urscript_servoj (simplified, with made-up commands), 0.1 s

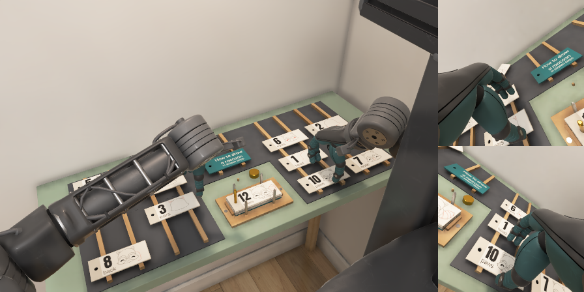R joints 19 36 -23 123 26 -86 31, 512 -206 872, 2 1 -100, 99 12 2, 61, tips 15 8 124, 24 84 125, 7 85 125, -10 40 66. L joints 68 39 -76 111 37 -86 76, 556 104 901, 3 0 -100, -99 -11 -3, 62, tips 15 -9 125, 23 -85 126, 7 -85 126, -10 -40 66. Torso joints 364. Base. Camera -22 193 1469, 75 -20 -63, -31 -95 -6
right: servoj([0.3293, 0.6309, -0.3982, 2.1462, 0.4587, -1.5043, 0.5338])
right: rq_move(93)
right: set_thumb([0.015, 0.008, 0.124])
right: set_index([0.024, 0.084, 0.125])
right: set_middle([0.007, 0.085, 0.125])
right: set_ring([-0.010, 0.040, 0.066])
left: servoj([1.1868, 0.6722, -1.3218, 1.9446, 0.6373, -1.5005, 1.3192])
left: rq_move(91)
left: set_thumb([0.015, -0.009, 0.125])
left: set_index([0.023, -0.085, 0.126])
left: set_middle([0.007, -0.085, 0.126])
left: set_ring([-0.010, -0.040, 0.066])
set_torso([0.364])
set_base([0.000, 0.000, 0.0000])

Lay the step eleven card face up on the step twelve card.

right: servoj([0.3301, 0.6308, -0.3990, 2.1458, 0.4580, -1.5052, 0.5338])
right: set_index([0.024, 0.085, 0.125])
right: set_ring([-0.010, 0.040, 0.065])
left: servoj([1.1770, 0.8011, -1.3060, 1.9330, 0.6748, -1.3913, 1.2350])
left: rq_move(90)
left: set_index([0.023, -0.086, 0.126])
left: set_middle([0.007, -0.086, 0.126])
